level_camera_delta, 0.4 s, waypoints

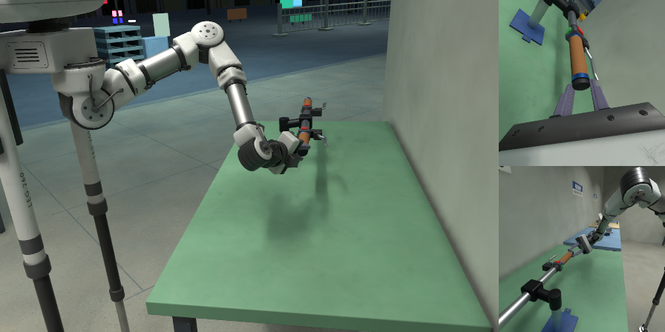R 131 428 1128, 60 28 75, 49 -87 -7, 30. Base. Camera 578, -2 38 92, 100 4 0

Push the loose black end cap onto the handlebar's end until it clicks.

R500500500501500500515
